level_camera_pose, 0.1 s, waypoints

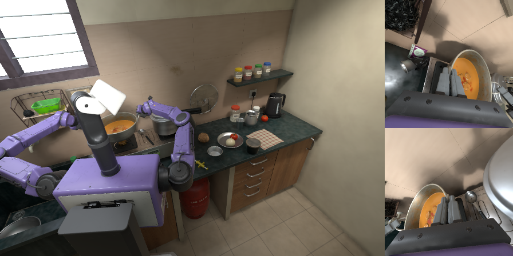R -410 622 1159, -59 53 60, 79 51 33, 7. L -719 624 1035, 12 66 74, 79 -52 33, 8. Base. Camera 974, -3 55 83, 100 5 0
R397655540441553560579551533007 L320656509512566574579448533008 B500500500

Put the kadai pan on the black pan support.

R397658540441552561579551533000 L320659508513565575580449531000 B500500501
